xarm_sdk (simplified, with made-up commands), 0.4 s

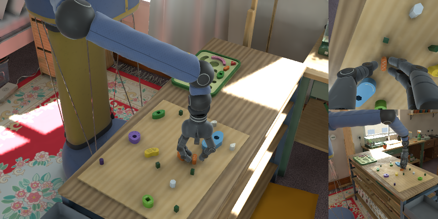R 855 -343 38, 0 1 -100, -87 -49 0, 26, tips 0 -25 177, 15 23 178, -15 24 178. Base. Camera 1455 -1329 1185, -47 62 -63, 79 61 1
arm.set_servo_cartesian([854.8, -342.9, 38.5, -180.0, 0.3, -60.8])
arm.set_gripper_position(143)
arm.move_thumb(0.0, -24.9, 176.9)
arm.move_index(15.2, 22.9, 177.9)
arm.move_middle(-15.2, 23.5, 178.3)
base.move(0.0, 0.0, 0.0)

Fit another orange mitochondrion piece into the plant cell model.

arm.set_servo_cartesian([854.8, -342.9, 38.6, -179.9, 0.3, -60.8])
arm.set_gripper_position(74)
arm.move_thumb(0.0, -18.0, 176.9)
arm.move_index(15.2, 17.9, 177.9)
arm.move_middle(-15.2, 17.5, 178.3)
